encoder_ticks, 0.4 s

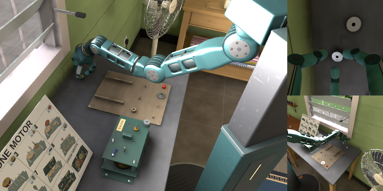R joints -40 43 57 -10 -48 -162, 582 420 31, 17 15 -97, -87 -43 -22, 37, tips 0 -27 152, 23 13 152, -24 14 152. Torso joints 611. Base. Camera -434 617 892, 63 -34 -70, -40 -91 9
1594,2541,2692,1932,1507,205,37,0,-27,152,23,13,152,-24,14,152,611,0,0,2048

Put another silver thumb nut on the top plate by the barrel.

1592,2536,2649,1921,1554,220,26,0,-22,152,19,11,152,-16,9,152,611,0,0,2048
